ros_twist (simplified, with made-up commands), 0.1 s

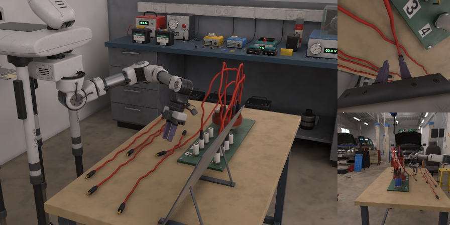R 710 11 880, -18 -31 -93, 84 -55 2, 27. Base. Camera 1331 -1377 1566, -38 86 -35, 91 41 0

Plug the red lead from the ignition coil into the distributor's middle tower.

twist: {linear: {x: 0.014, y: -0.078, z: -0.023}, angular: {x: -0.30, y: 0.24, z: 0.24}}
gripper: {position: 0.027}
cmd_vel: {linear: {x: 0.000, y: 0.000}, angular: {z: 0.00}}
